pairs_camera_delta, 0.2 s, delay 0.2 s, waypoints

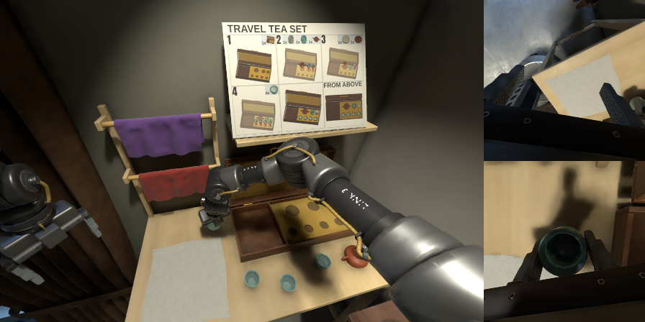R -117 246 740, -18 57 80, 88 -27 39, 56. L -405 216 423, -1 81 58, 45 -52 73, 110. Base. Head -14 35. Camera 682, 0 -81 -58

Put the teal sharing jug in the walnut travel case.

R: position x=+29 y=-7 z=-30 rotation rx=-0.1 ry=-0.2 rz=-0.1 grip=-3 | L: position x=+0 y=+0 z=+0 | base forward=+0 left=+0 turn_left=+0.0 | head pan=+0.6 tilt=-0.2
